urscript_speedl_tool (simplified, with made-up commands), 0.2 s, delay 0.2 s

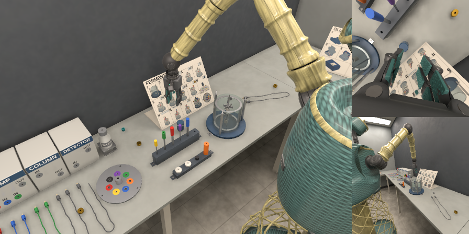R -38 887 1092, 1 100 1, -91 1 41, 42. Base. Camera 1112, -2 68 73, 100 3 0

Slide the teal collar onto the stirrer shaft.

speedl(in_tool([0.057, 0.221, 0.077, 0.01, 0.01, -0.52]), a=5)
rq_move(160)
set_base([0.000, 0.000, 0.00])
